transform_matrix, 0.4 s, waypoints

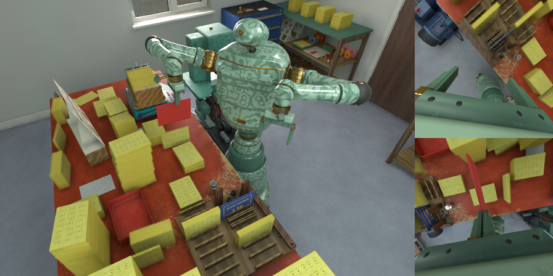R 375 -263 433, 6 -4 -100, -58 -81 0, 2. L 407 246 412, 24 0 -97, 1 -100 0, 110. Base. Camera 1222 389 1156, -64 -37 -68, -46 88 -4
right matrix: 0.811 -0.582 0.062 0.375 -0.581 -0.813 -0.043 -0.263 0.076 -0.002 -0.997 0.433; gripper: 0.002
left matrix: 0.970 0.013 0.245 0.407 0.013 -1.000 0.002 0.246 0.245 0.002 -0.970 0.412; gripper: 0.110
base: 0.000 0.000 0.000

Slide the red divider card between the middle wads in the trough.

right matrix: 0.811 -0.582 0.062 0.375 -0.581 -0.813 -0.043 -0.263 0.076 -0.001 -0.997 0.433; gripper: 0.000
left matrix: 0.970 0.013 0.244 0.408 0.013 -1.000 0.001 0.246 0.244 0.003 -0.970 0.412
base: -0.008 -0.043 -0.081
